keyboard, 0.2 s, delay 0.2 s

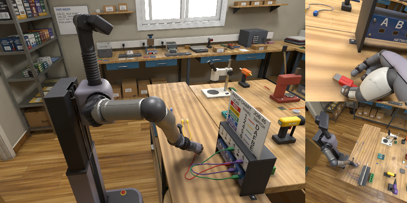R 210 718 771, 20 82 54, 93 0 -36, 12, tips 13 22 104, 13 57 105, 5 37 62, -8 34 55. Base. Camera 737, -2 47 88, 100 4 0

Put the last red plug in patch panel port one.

> x1 thumb 0 2 0
